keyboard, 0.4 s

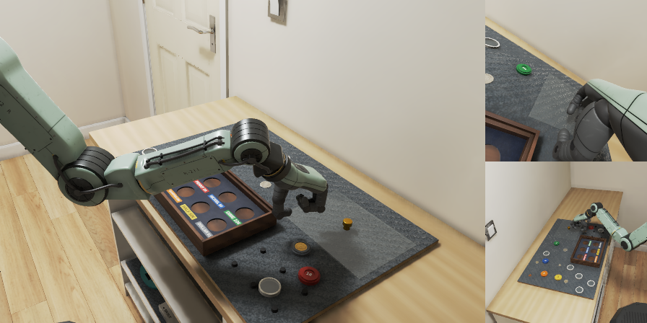R 136 608 765, 4 100 2, 92 -5 38, 20, tips 22 29 128, 23 84 131, 8 53 87, -13 49 78. Base. Camera 674, 1 52 85, 100 -1 0

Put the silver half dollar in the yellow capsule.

> a19 r1 w87 middle 0 0 1 ring 0 0 1
